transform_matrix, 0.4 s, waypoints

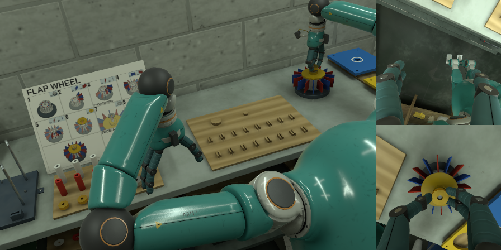R 534 -465 113, 1 -1 -100, 29 -96 1, 24, tips 0 -19 144, 12 22 146, -12 22 146. L 312 318 208, 0 0 -100, 0 -100 0, 126, tips 0 75 145, 12 -74 147, -12 -74 147. Base. Camera -270 595 777, 71 -41 -57, -57 -81 -13
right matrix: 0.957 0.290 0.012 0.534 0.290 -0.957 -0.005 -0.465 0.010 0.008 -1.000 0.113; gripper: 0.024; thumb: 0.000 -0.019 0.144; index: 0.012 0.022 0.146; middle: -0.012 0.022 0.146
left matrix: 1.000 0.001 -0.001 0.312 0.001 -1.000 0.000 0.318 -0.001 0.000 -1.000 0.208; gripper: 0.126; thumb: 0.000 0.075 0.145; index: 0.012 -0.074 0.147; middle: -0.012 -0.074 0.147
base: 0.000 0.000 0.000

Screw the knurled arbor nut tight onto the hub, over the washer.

right matrix: 0.790 -0.613 0.006 0.532 -0.613 -0.790 -0.003 -0.466 0.006 -0.001 -1.000 0.113; gripper: 0.009; thumb: 0.000 -0.006 0.139; index: 0.012 0.010 0.143; middle: -0.012 0.010 0.143
left matrix: 1.000 0.001 0.001 0.311 0.001 -1.000 -0.001 0.319 0.001 0.001 -1.000 0.208
